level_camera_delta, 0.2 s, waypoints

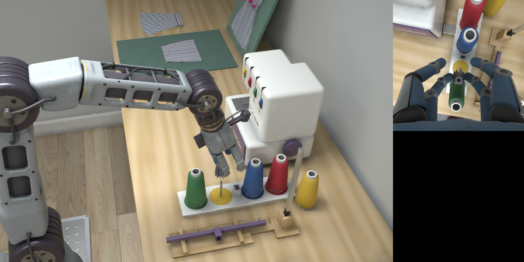R 73 814 802, 27 96 12, 40 1 -92, 46, tips 18 -31 147, 18 31 146, -18 19 150, -18 -19 150. Camera 944, 0 66 75, 100 1 0

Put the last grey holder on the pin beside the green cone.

R502511493500501500499t500500500i500499500m500483495r500517495
